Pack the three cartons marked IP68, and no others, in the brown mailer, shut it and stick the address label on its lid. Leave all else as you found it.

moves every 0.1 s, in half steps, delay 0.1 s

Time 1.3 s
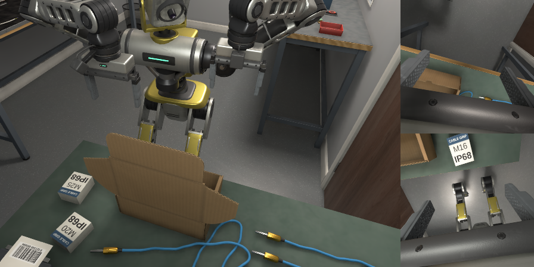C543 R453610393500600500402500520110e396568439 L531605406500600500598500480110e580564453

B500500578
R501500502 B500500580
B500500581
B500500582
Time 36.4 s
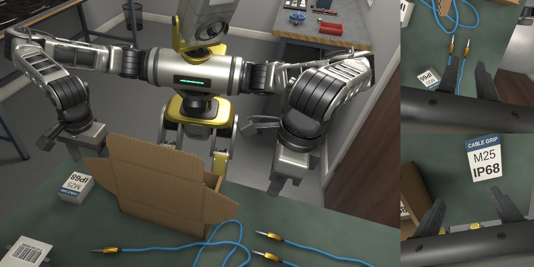C543 R435639362500600500403500526070e388587417 L542609328495600502530500595026e588575381

R457530475
R478516484
hold
hold
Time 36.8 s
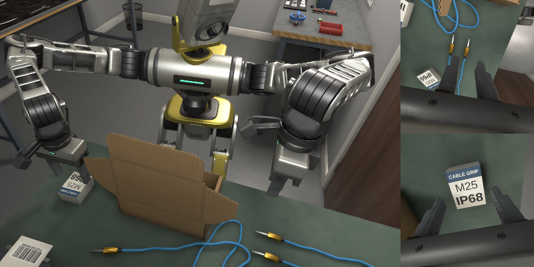C543 R425646357501600500403500526070e386591418 L542609328495600502530500595026e588575381

R500500500
R500502500
R500514500
R500526500500500500497
R500536500
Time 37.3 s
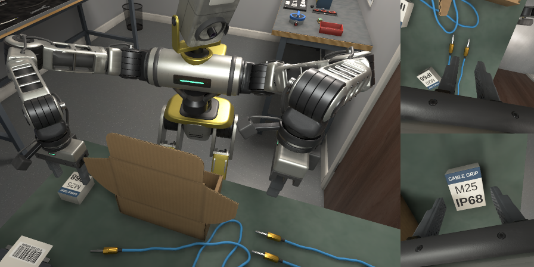C543 R425648357500600500403500526070e385592417 L542609328495600502530500595026e588575381

R500540500500500500497
R500538500
R500534500500500500497
R500520500
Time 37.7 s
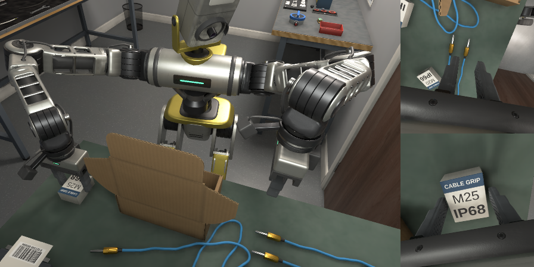C543 R425655357500600500403500526064e385595417 L542609328495600502530500595026e588575381

R501506502500500500497
hold
R500498500500500500497
hold
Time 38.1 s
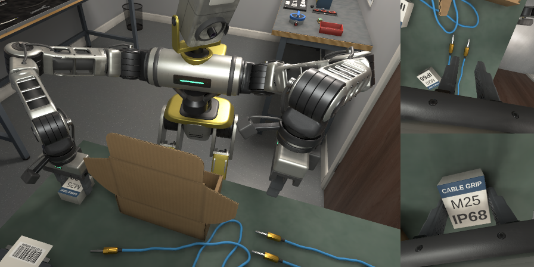C543 R425658357500600500403500526058e385596417 L542609328495600502530500595026e588575381

R500500500500500500497
hold
R500496500
R500476500
R505454503e505478503
